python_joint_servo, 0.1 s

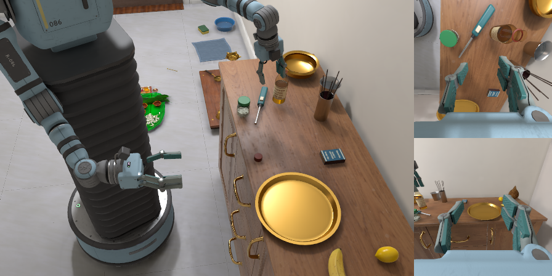R joints 28 -10 52 88 -56 78, 534 76 223, 47 89 0, 89 -47 0, 76. L joints 5 65 87 54 -91 -11, 327 560 194, 5 20 -98, 13 97 21, 61. Torso joints 465. Camera 1111 -182 1022, -58 35 -74, 52 85 0
right.servo_j([0.480, -0.183, 0.907, 1.528, -0.984, 1.359])
right.gripper.move(0.076)
left.servo_j([0.089, 1.140, 1.526, 0.935, -1.584, -0.188])
left.gripper.move(0.061)
torso.move(0.465)

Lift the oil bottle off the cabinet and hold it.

left.servo_j([0.106, 1.153, 1.524, 0.916, -1.605, 0.105])
